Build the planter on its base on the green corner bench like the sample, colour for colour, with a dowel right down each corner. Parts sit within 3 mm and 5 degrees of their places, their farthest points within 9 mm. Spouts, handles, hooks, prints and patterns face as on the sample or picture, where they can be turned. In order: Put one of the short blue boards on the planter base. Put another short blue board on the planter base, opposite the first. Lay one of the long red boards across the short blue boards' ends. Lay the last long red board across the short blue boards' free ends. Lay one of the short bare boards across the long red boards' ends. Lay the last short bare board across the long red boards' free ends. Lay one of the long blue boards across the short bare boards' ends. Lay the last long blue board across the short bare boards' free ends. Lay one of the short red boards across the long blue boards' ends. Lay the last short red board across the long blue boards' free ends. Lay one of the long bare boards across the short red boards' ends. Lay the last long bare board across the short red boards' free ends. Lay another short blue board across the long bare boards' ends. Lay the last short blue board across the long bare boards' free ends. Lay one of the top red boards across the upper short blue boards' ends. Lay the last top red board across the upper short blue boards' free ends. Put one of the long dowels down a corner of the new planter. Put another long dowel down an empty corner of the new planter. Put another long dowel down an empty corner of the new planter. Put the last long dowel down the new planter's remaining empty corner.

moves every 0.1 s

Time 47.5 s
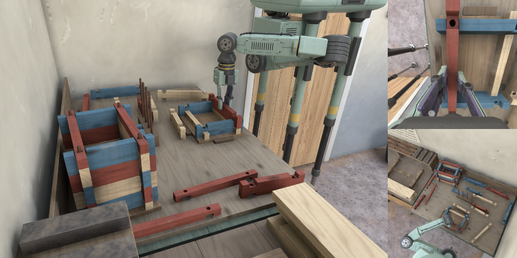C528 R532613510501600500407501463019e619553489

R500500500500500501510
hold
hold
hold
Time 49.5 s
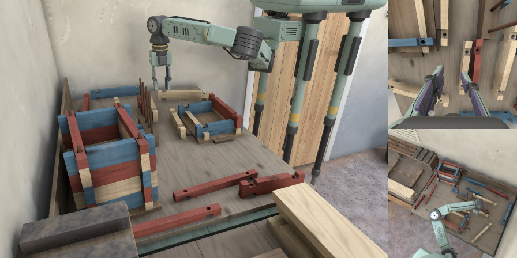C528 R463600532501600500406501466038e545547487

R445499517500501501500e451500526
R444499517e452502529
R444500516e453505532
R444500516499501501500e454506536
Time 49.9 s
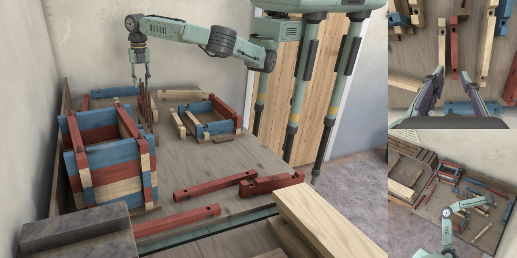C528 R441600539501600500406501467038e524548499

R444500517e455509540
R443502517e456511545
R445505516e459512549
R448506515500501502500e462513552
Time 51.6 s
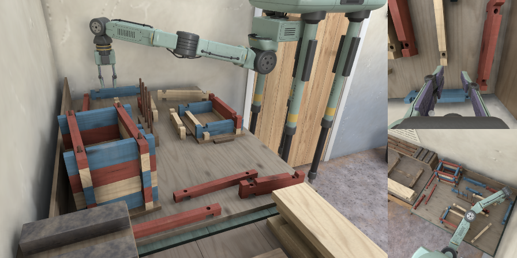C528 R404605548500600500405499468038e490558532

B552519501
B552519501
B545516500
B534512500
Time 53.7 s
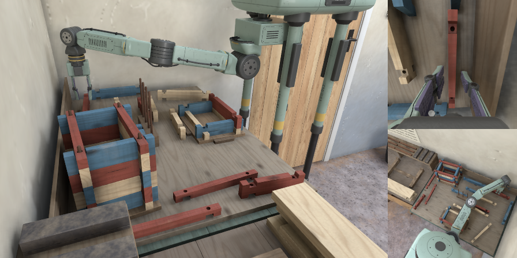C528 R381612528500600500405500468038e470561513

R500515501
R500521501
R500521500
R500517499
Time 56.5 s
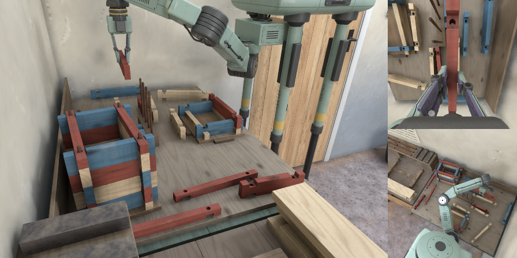C528 R436566510499600500406499467019e513532477

R556495480e551498476
R556496481e551501479
R555499481501499499500e551505480
R555503480e552508482
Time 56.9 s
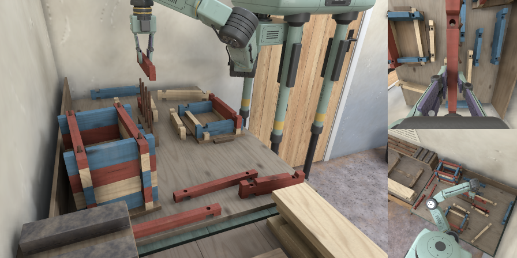C528 R458565503499600499406499465019e534532468

R555511481
R552519482
R547529483500499498500
R540538485
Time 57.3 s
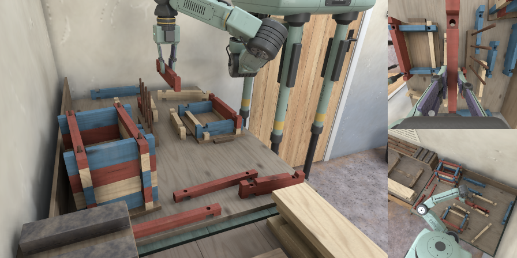C528 R478574496500600499407499464019e555540462

R532547489501499499500
R524551492e531531491
R514548495e521525494
R508545497
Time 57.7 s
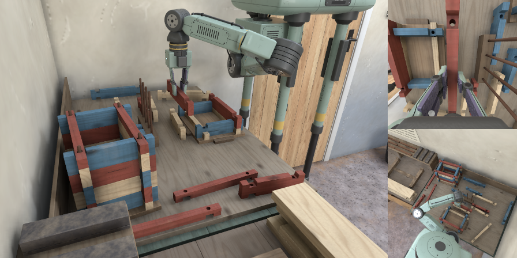C528 R487594493500600500407500464019e568552458

R504535499
R502525500
R500512500
hold
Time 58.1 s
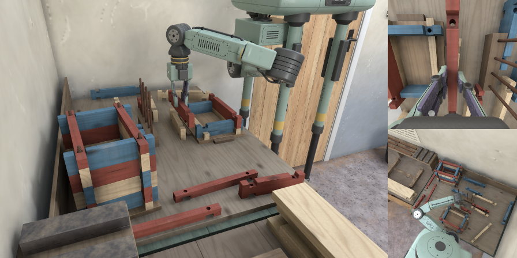C528 R488603493500600500407500464019e569558457

hold
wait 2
B498500500
B490500500
B476500500
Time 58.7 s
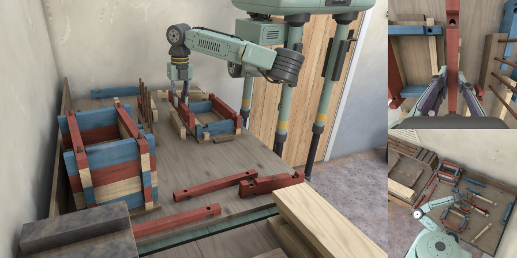C528 R489603493500600500407500464019e571558458

B464499501
B462499501
B472499500
hold
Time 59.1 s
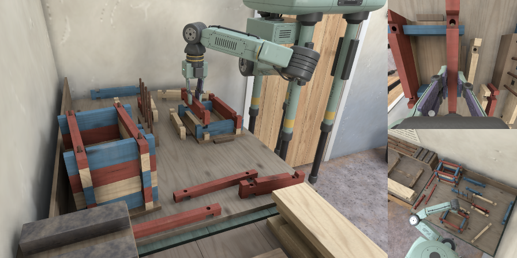C528 R502602498500600500407500464019e584558463

hold
hold
hold
hold
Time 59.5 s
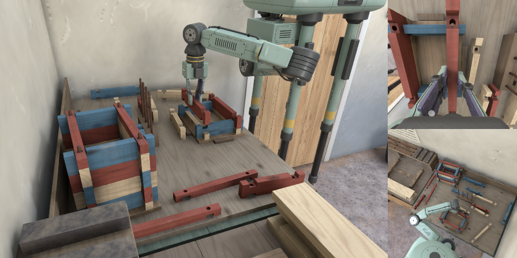C528 R502603498500600500407500464019e583558463

hold
hold
R500505500
R499511501
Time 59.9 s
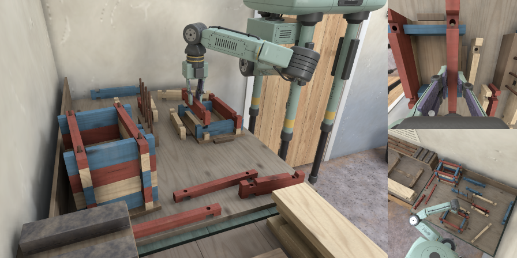C528 R502603498500600500407500464019e583558463

R499515501499500501500
R500515500
R501514500
R500512500
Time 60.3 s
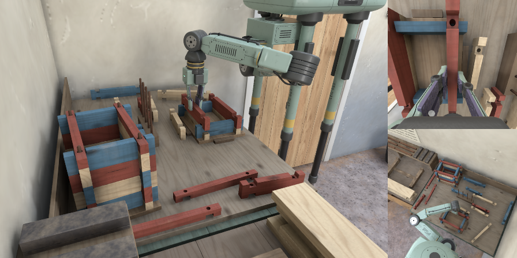C528 R502609499499600499407499464019e584561462

R500510500
R500506500
R500503500
hold
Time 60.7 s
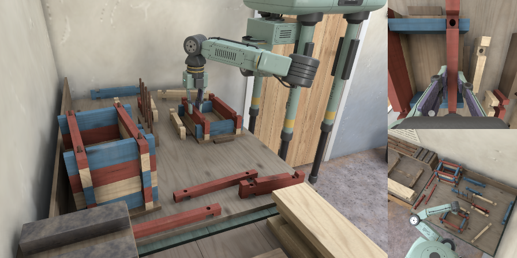C528 R502613498499600499407499464019e584563462

hold
R500500500500500500510
hold
hold
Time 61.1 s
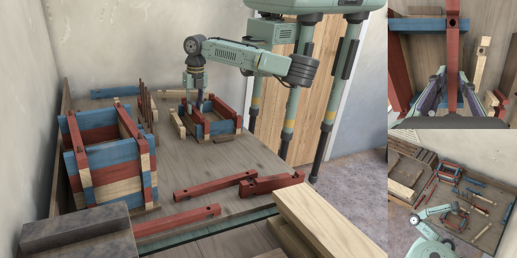C528 R502613499499600499407499464029e584563462

hold
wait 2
R500495500500500500508
R500487500
R494477499
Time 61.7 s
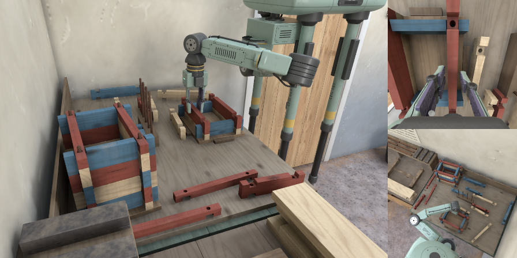C528 R502610498499600499407499464035e584562462

R485471498500502500500
R473476496500503499500
R462489494501503499500e463489499
R463507494500503499500
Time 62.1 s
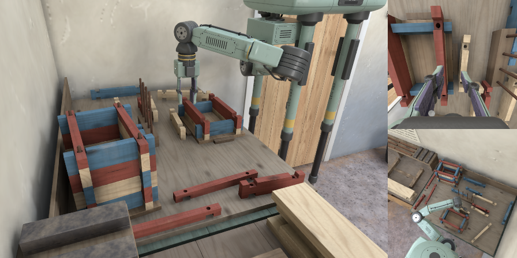C528 R492601497500600500406500467038e573557462

R475521496500503500500
R487526498500503501500
R495523499
R499514499
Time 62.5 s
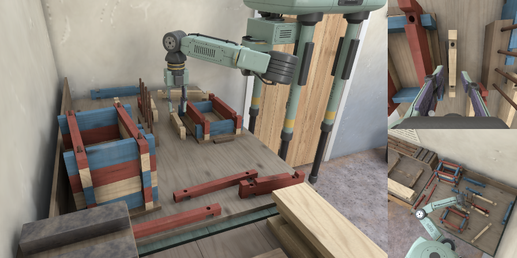C528 R485610496500600500405500470038e567561461

R500506500
hold
hold
hold
R500507501
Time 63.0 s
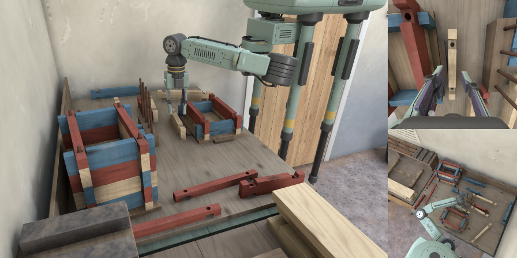C528 R485612496500600500405500470038e567561461

R500515501
R500521501
R500521500e500507499
R500516500
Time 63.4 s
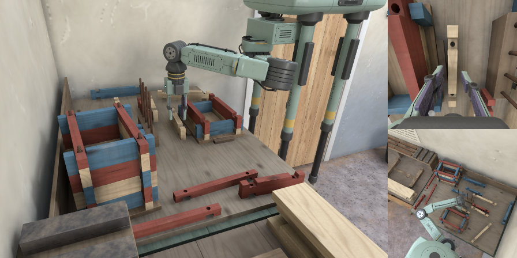C528 R484619496500600500405500470038e567565460

R500511500500500500472
R500506500
R500503500
hold
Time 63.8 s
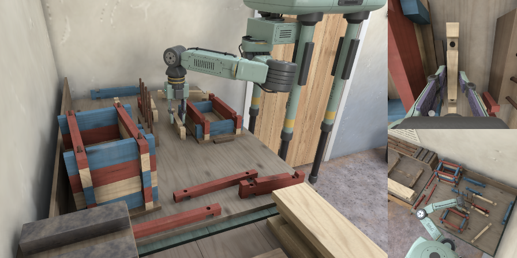C528 R484622496500600500405500470024e567566460

hold
hold
hold
hold
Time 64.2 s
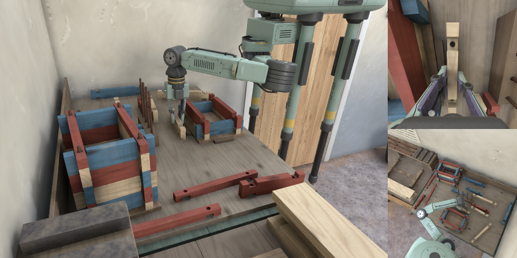C528 R484622496500600500405500470019e567566460

R500488500500501500500
R501475500500503500500
R501461500499508500500
R501454499499514500500
